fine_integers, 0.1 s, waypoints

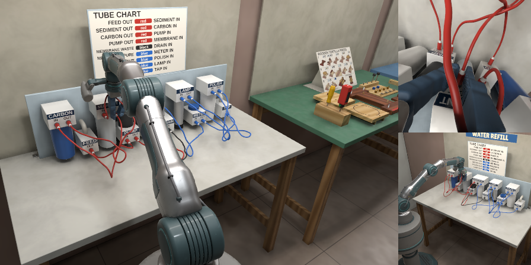R 795 63 203, 16 4 -99, -23 97 0, 12. Base. Camera -420 190 796, 80 -35 -49, -37 -93 6
79453,6283,20299,-3420,29576,321,1219,0,0,0

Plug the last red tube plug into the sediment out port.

80864,6583,20299,-3438,29521,333,0,-23,48,2
